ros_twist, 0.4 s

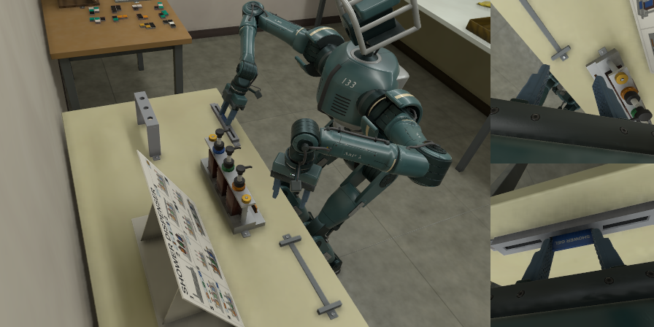R 400 -244 35, 34 0 -94, 1 100 0, 55. L 470 350 231, 0 0 -100, 68 -73 0, 63. Base. Camera 908 898 995, -34 -63 -69, -91 40 9

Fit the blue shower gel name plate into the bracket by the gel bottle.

right_twist: {linear: {x: -0.001, y: 0.001, z: 0.007}, angular: {x: 0.00, y: 0.00, z: 0.00}}
right_gripper: {position: 0.049}
left_twist: {linear: {x: 0.000, y: 0.000, z: 0.000}, angular: {x: 0.00, y: 0.00, z: 0.00}}
left_gripper: {position: 0.063}
cmd_vel: {linear: {x: 0.000, y: 0.000}, angular: {z: 0.000}}
